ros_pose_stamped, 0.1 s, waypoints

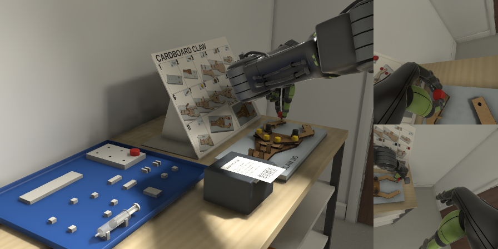R 380 -140 362, 0 0 -100, 100 0 0, 96, tips 15 -12 123, 21 106 124, 4 106 125, -13 107 122, -28 104 102. L 621 32 63, 0 0 -100, -97 24 0, 18, tips 15 -30 124, 24 -61 125, 7 -64 125, -10 -42 56, -22 -42 51. Base. Camera -465 675 450, 90 -28 -33, -29 -96 0
right_pose: {position: {x: 0.3804, y: -0.1398, z: 0.3622}, orientation: {x: -0.707, y: -0.707, z: 0.001, w: 0.000}}
right_gripper: {position: 0.0960}
right_thumb: {thumb_x: 0.0150, thumb_y: -0.0120, thumb_z: 0.1231}
right_index: {index_x: 0.0211, index_y: 0.1056, index_z: 0.1242}
right_middle: {middle_x: 0.0040, middle_y: 0.1063, middle_z: 0.1253}
right_ring: {ring_x: -0.0125, ring_y: 0.1067, ring_z: 0.1216}
right_little: {little_x: -0.0281, little_y: 0.1044, little_z: 0.1022}
left_pose: {position: {x: 0.6215, y: 0.0315, z: 0.0625}, orientation: {x: 0.618, y: -0.786, z: 0.000, w: 0.000}}
left_gripper: {position: 0.0176}
left_thumb: {thumb_x: 0.0155, thumb_y: -0.0297, thumb_z: 0.1241}
left_index: {index_x: 0.0238, index_y: -0.0610, index_z: 0.1255}
left_middle: {middle_x: 0.0066, middle_y: -0.0636, middle_z: 0.1247}
left_ring: {ring_x: -0.0099, ring_y: -0.0423, ring_z: 0.0560}
left_little: {little_x: -0.0218, little_y: -0.0418, little_z: 0.0511}
base: {forward: 0.0000, left: 0.0000, turn_left: 0.000}

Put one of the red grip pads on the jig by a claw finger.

right_pose: {position: {x: 0.3806, y: -0.1402, z: 0.3620}, orientation: {x: -0.707, y: -0.707, z: 0.000, w: 0.000}}
left_pose: {position: {x: 0.6207, y: 0.0316, z: 0.0623}, orientation: {x: 0.619, y: -0.786, z: 0.000, w: 0.001}}
left_gripper: {position: 0.0035}
left_thumb: {thumb_x: 0.0175, thumb_y: -0.0397, thumb_z: 0.1221}
left_index: {index_x: 0.0228, index_y: -0.0559, index_z: 0.1241}
left_middle: {middle_x: 0.0063, middle_y: -0.0593, middle_z: 0.1236}
left_ring: {ring_x: -0.0099, ring_y: -0.0433, ring_z: 0.0560}
left_little: {little_x: -0.0214, little_y: -0.0418, little_z: 0.0511}
base: {forward: 0.0001, left: 0.0001, turn_left: 0.000}
